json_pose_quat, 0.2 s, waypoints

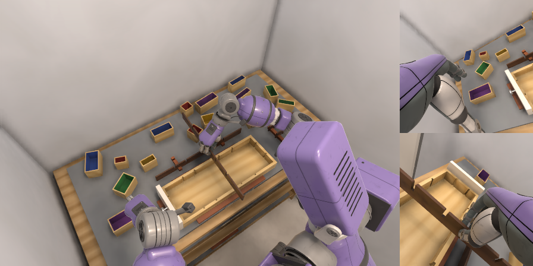R 569 -35 158, -1 1 -100, 2 100 1, 1, tips 17 42 123, 21 59 123, 4 56 122, -10 40 67. L 443 338 358, 0 0 -100, -100 0 0, 96, tips 15 12 123, 23 -106 124, 6 -106 125, -10 -41 66. Base. Camera 168 401 1104, 42 -40 -81, -68 -73 0
{"right": {"position": [0.569, -0.035, 0.158], "rotation": [0.006, -0.008, -1.000, -0.004], "gripper": 0.001, "thumb": [0.017, 0.042, 0.123], "index": [0.021, 0.059, 0.123], "middle": [0.004, 0.056, 0.122], "ring": [-0.010, 0.040, 0.067]}, "left": {"position": [0.443, 0.338, 0.358], "rotation": [0.000, -0.707, 0.707, 0.000], "gripper": 0.096, "thumb": [0.015, 0.012, 0.123], "index": [0.023, -0.106, 0.124], "middle": [0.006, -0.106, 0.125], "ring": [-0.010, -0.041, 0.066]}, "base": [0.000, 0.000, 0.000]}

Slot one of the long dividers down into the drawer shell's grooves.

{"right": {"position": [0.549, -0.032, 0.159], "rotation": [0.009, 0.134, -0.991, 0.000], "gripper": 0.000, "thumb": [0.018, 0.055, 0.117], "index": [0.021, 0.052, 0.121], "middle": [0.004, 0.051, 0.119], "ring": [-0.010, 0.040, 0.066]}, "left": {"ring": [-0.010, -0.040, 0.067]}}
